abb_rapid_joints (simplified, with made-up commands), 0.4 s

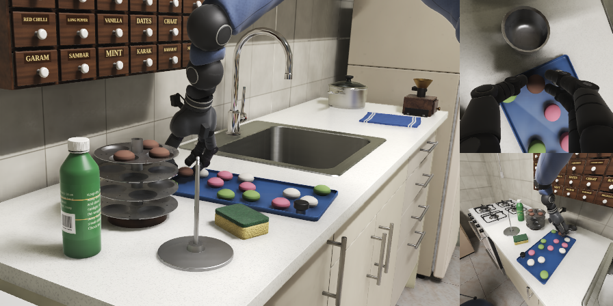R joints -38 132 18 116 -62 -8 -82, 701 -587 957, 22 -40 -89, -73 -68 12, 33, tips 0 -29 176, 15 25 177, -15 28 178. Torso joints 641. Camera 501 608 1307, 7 -96 -25, -100 -9 4
MoveAbsJ [-38.1,132.3,18.0,116.0,-62.1,-7.8,-82.3], v10, fine, tool0;
g_MoveTo 32.7;
Set_thumb [0.0,-28.8,176.3];
Set_index [15.2,25.0,177.3];
Set_middle [-15.2,27.8,177.8];
Set_torso [640.9];

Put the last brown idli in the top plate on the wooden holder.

MoveAbsJ [-31.6,133.6,20.2,116.9,-63.3,-2.0,-90.3], v300, fine, tool0;
g_MoveTo 29.4;
Set_thumb [0.0,-27.1,175.9];
Set_index [15.2,25.5,177.4];
Set_middle [-15.2,24.3,176.9];
